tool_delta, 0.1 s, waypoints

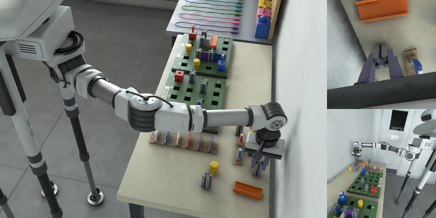R 312 935 726, 0 100 0, -96 0 29, 23. Base. Camera 1807, 0 69 73, 100 0 0

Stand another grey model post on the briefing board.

R500500490500500501477 B500500500
